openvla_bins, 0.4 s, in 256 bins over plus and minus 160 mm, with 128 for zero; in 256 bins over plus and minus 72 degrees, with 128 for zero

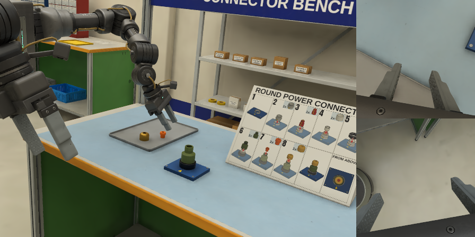R -202 48 583, 35 88 31, 68 -1 -74, 110. L -28 18 1374, 46 83 32, -37 51 -77, 46. Base. Camera 551, 8 -95 -32

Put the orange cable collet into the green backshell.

128 128 128 128 128 128 255 107 132 185 104 100 95 97 128 128 128
